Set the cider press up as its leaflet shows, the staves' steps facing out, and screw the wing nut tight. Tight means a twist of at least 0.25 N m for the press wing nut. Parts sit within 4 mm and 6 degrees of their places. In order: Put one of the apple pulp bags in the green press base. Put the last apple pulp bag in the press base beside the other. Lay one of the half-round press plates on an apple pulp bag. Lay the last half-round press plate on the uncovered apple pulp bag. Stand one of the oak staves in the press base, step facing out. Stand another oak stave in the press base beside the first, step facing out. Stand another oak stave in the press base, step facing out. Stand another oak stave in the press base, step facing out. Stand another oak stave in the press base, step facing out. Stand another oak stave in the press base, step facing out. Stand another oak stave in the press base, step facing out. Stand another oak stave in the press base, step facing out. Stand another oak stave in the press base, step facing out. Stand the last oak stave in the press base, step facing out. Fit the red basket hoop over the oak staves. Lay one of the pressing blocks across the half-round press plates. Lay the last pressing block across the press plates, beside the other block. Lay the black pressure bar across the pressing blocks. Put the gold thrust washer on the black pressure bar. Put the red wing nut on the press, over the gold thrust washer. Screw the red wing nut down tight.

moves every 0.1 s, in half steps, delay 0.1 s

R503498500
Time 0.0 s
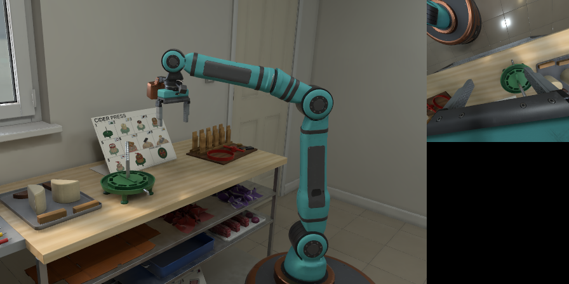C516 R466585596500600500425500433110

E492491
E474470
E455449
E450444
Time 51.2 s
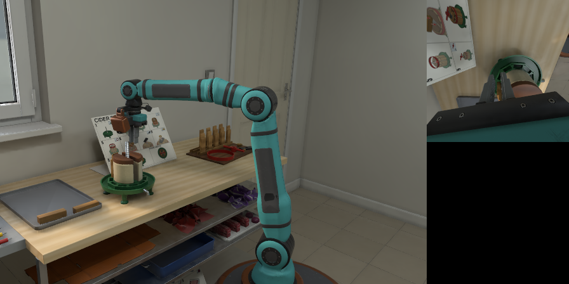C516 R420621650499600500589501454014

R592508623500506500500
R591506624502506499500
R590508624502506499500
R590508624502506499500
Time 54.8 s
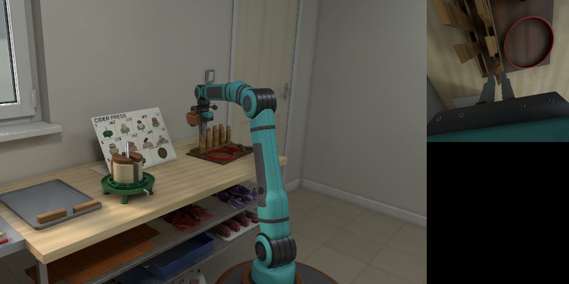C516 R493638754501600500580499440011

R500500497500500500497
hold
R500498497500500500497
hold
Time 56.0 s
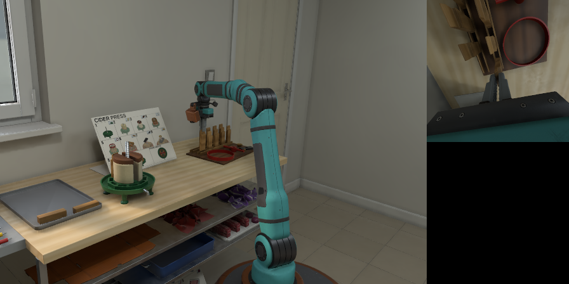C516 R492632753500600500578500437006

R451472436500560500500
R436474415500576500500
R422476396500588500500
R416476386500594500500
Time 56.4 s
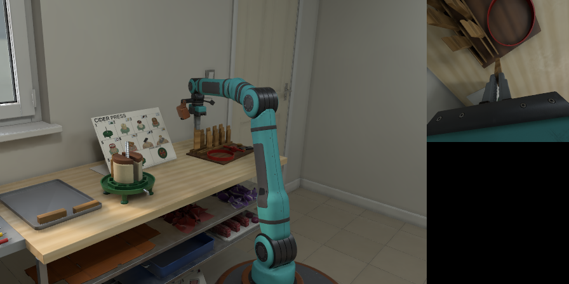C516 R481626739501600500541499409006

R411478381499596502500
R408480380499598502500
R409482379500598502500
R409482378500598502500
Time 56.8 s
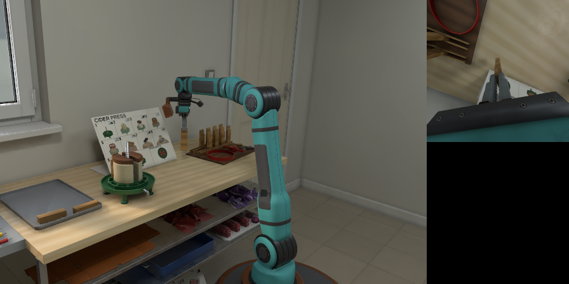C516 R467623721501600499488499401006

R410484378500596502500
R408484380499596503500
R409482382499596503500
R409482380498596501500
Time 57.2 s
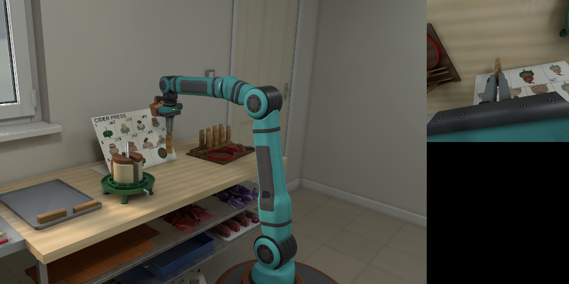C516 R450621699500600500433500426006

R410482380499596501500
R410484380499596502500
R409484381499598502500
R411484381500598500500
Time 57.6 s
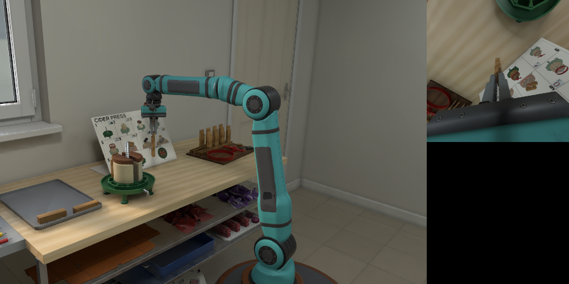C516 R433618677499600500402499478006

R414488381500598500500
R418492379498598500500
R426498381498598502500
R437504384499596503500
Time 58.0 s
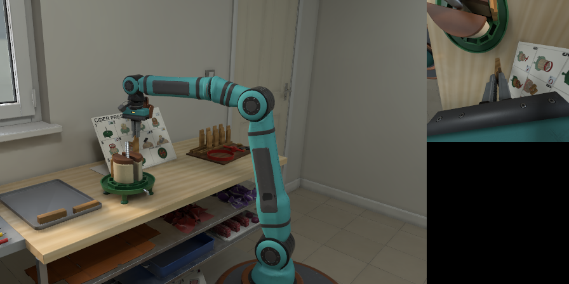C516 R417616655500600501408499540006

R454514396498588501500
R472522411498576501500
R489526438500556500500
R503522461500538500500
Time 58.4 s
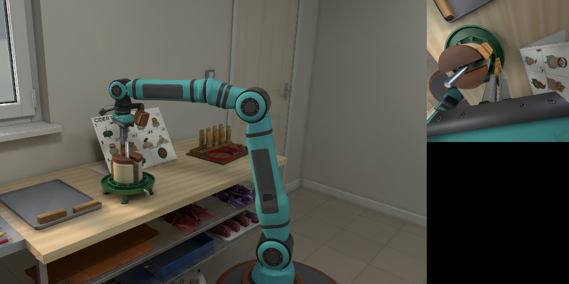C516 R409620636500600501441499581006

R505512482
hold
hold
hold
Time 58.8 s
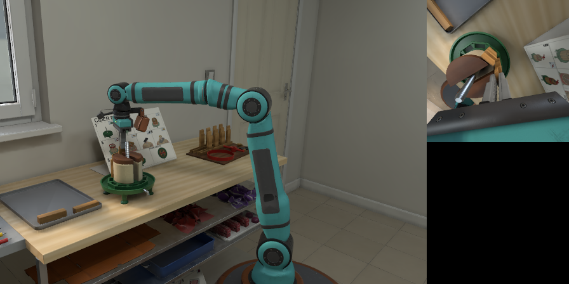C516 R409622633500600501452499587006

hold
hold
R506496501
R508496502
R508496502500502500500
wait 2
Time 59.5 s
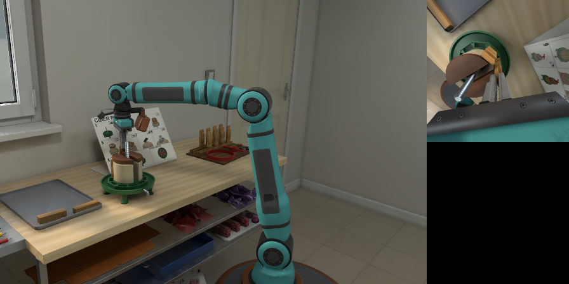C516 R409622633500600501452499588006

R501502498
R499506497
R499510497
R499510497
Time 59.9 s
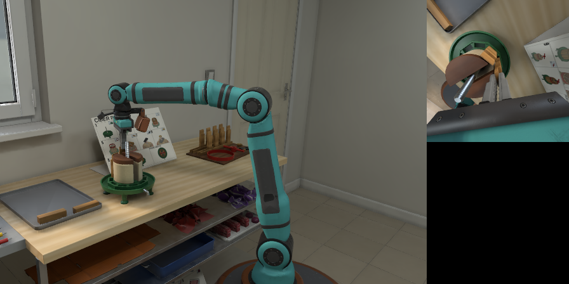C516 R409623633500600501452499588006

R501510498
R502508501
hold
hold
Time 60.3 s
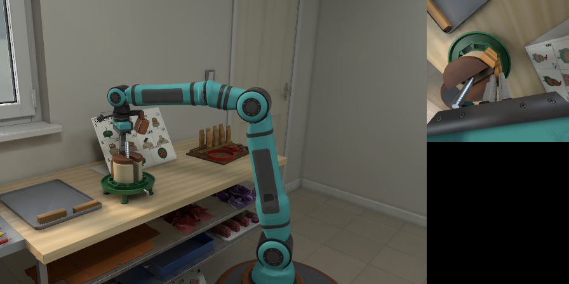C516 R409625633500600501452499588006

R503498499
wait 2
R503496499500500500510
R503496499499500502508
hold
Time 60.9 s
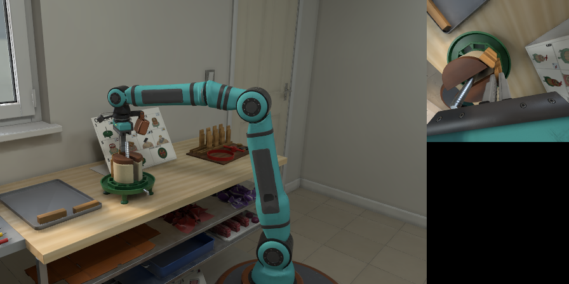C516 R409626633500600501452499588008

hold
hold
R503486499
R505474503
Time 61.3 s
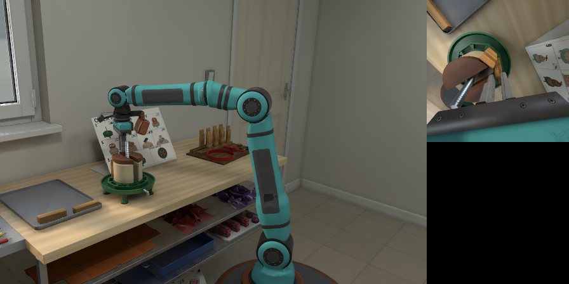C516 R409626633499600501452499588014

R513468518500498500500
R525474538500496500500
R542482569500494500500
R557490594500492500500
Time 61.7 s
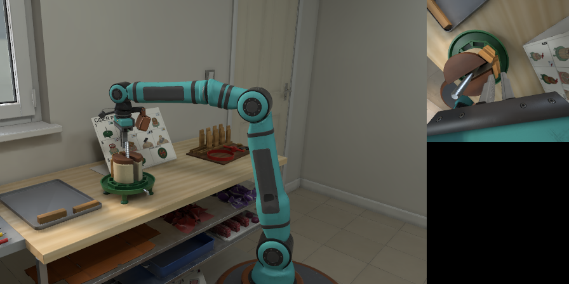C516 R410621635500600501451499587014

R569494613500490500500
R573500620500490500500
R576504624501490498500
R576506627501490498500
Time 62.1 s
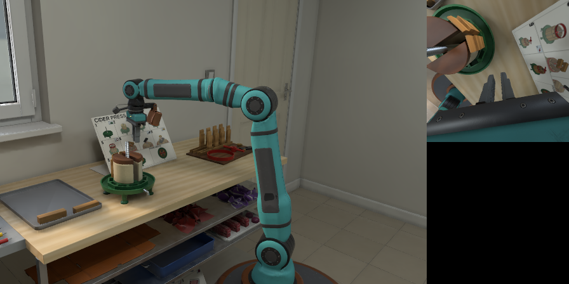C516 R421621654499600500446499584014

R577506627503488499500
R577506628502488501500
R579506627502488501500
R577506627501490498500
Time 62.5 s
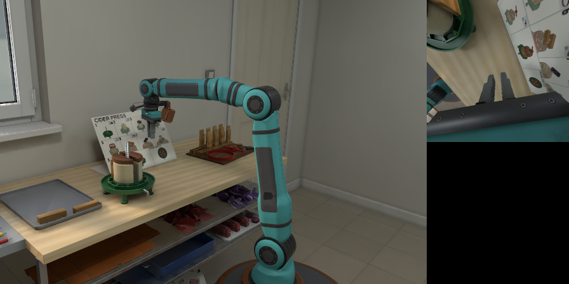C516 R435622678499600500440499580014

R576508627501490498500
R575508627501490498500
R576508628501488498500
R575506628501488498500
